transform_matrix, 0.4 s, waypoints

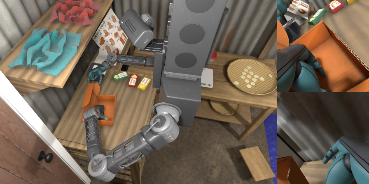R 546 -164 144, -12 93 -35, 99 13 0, 35, tips 15 13 125, 15 83 125, 6 43 74, -10 40 66. L 451 23 28, 0 -1 -100, -12 99 -1, 20, tips 15 -22 124, 15 -71 126, 7 -43 74, -10 -40 66. Base. Camera 64 652 1216, 12 -59 -80, -98 -19 -2
right matrix: -0.049 0.991 -0.121 0.546 0.343 0.131 0.930 -0.164 0.938 0.004 -0.346 0.144; gripper: 0.035; thumb: 0.015 0.013 0.125; index: 0.015 0.083 0.125; middle: 0.006 0.043 0.074; ring: -0.010 0.040 0.066
left matrix: -0.993 -0.118 0.002 0.451 -0.118 0.993 -0.007 0.023 -0.002 -0.007 -1.000 0.028; gripper: 0.020; thumb: 0.015 -0.022 0.124; index: 0.015 -0.071 0.126; middle: 0.007 -0.043 0.074; ring: -0.010 -0.040 0.066
base: 0.000 0.000 0.000

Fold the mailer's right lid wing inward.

right matrix: -0.086 0.976 -0.202 0.581 0.330 0.219 0.918 -0.154 0.940 0.013 -0.341 0.136; gripper: 0.037; thumb: 0.015 0.011 0.125; index: 0.015 0.084 0.125; ring: -0.010 0.041 0.065
left matrix: -0.993 -0.114 -0.002 0.449 -0.114 0.993 -0.005 0.024 0.003 -0.005 -1.000 0.015; thumb: 0.013 -0.023 0.124; index: 0.015 -0.073 0.126; ring: -0.010 -0.040 0.067
